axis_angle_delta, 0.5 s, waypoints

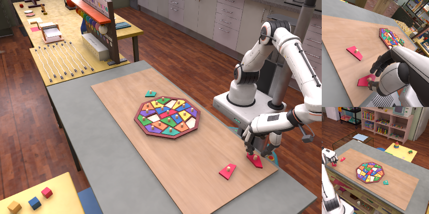R 427 417 66, 0 -1 -100, 51 -86 0, 25, tips 21 43 177, 34 89 178, 9 90 178, -14 58 94, -30 55 85. Base. Camera 1097 796 797, -41 -69 -60, -85 52 -1

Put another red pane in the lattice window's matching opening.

position: 0.1 0.2 -1.6; rotation: 0.93 0.33 0.14 0.3; gripper: 1.2; thumb: 0.0 0.5 0.0; index: 0.0 -0.7 0.0; middle: 0.0 -0.7 0.0; ring: 0.0 0.0 0.0; little: 0.1 0.0 -0.1
base: 0.0 0.0 0.0
